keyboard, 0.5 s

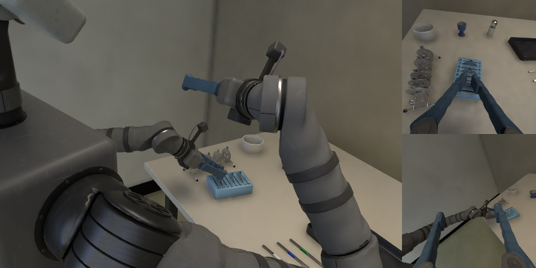R 53 268 708, -31 29 90, 92 34 21, 124. L 107 653 993, 75 61 26, 33 0 -94, 10. Camera 732, 3 46 89, 100 -7 0

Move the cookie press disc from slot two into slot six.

L> d9 r53 w3 x10
